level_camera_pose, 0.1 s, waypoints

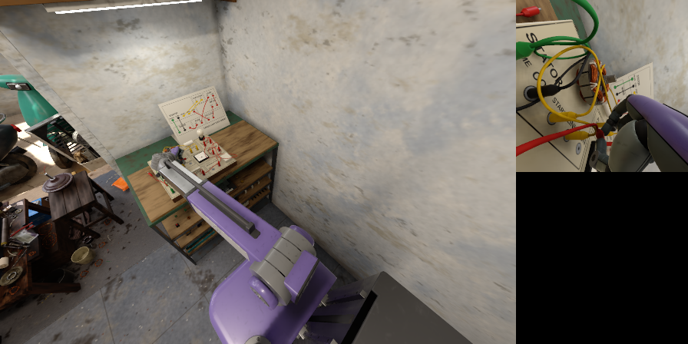R -429 721 708, 43 80 42, -56 -13 82, 0, tips 18 37 104, 19 57 104, 7 32 70, -8 29 64, -17 31 56. Base. Head -42 50. Camera 1673, 0 76 65, 100 0 0
R393680427543580542444487582000t500500500i500500500m500500500r500500500l500500500 B500500500 E500500

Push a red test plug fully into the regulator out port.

R395689427546574548433493574000t501511493i502489493r499500499l501500501
